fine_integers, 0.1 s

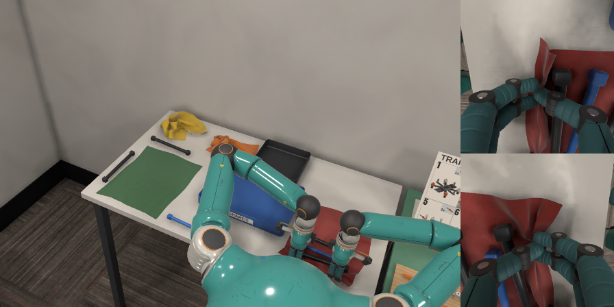R 343 -90 14, 0 0 -100, -100 8 0, 0, tips 0 -1 139, 12 4 142, -12 3 142. L 343 41 14, 1 0 -100, 100 -1 1, 0, tips 0 5 140, 12 -6 143, -12 -6 143. Base. Camera -567 -84 1163, 71 29 -64, 42 -91 5
34289,-8961,1394,21250,-23067,4,0,0,-133,13860,1152,377,14218,-1152,332,14213,34344,4087,1387,22281,22082,54,0,0,474,14032,1152,-625,14283,-1151,-641,14289,0,0,0

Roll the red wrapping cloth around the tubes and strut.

34639,-9053,1294,21247,-23075,12,46,0,907,13285,1151,-723,13818,-1152,-768,13813,34702,4137,1287,22273,22075,70,0,0,-919,13282,1151,530,13784,-1152,523,13728,0,-5,0
